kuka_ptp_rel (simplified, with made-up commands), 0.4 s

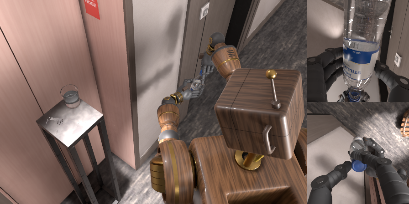R joints 70 -10 32 3 -98 -169, 764 -89 1138, 6 12 -99, -100 2 -6, 26, tips 0 -20 145, 23 -3 143, 0 23 146, -23 87 141. L joints 41 -10 30 -84 49 -28, 765 -72 1024, 55 -83 -4, 83 55 10, 50, tips 0 35 144, 23 -32 147, 0 -32 147, -23 -33 146. Torso joints 905. Camera -302 346 2295, 60 -9 -79, -12 -99 2

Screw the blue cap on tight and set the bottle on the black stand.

R: PTP_REL {A1 0.11, A2 0.04, A3 -0.25, A4 0.05, A5 0.13, A6 -0.02}
R: GRIP(10.4)
R: SET_thumb({thumb_x 0.0, thumb_y 6.3, thumb_z -2.2})
R: SET_index({index_x 0.0, index_y -4.1, index_z -1.6})
R: SET_middle({middle_x 0.0, middle_y -5.8, middle_z -1.9})
L: PTP_REL {A1 0.14, A2 -0.01, A3 -0.29, A4 0.12, A5 -0.01, A6 -0.17}
L: GRIP(34.8)
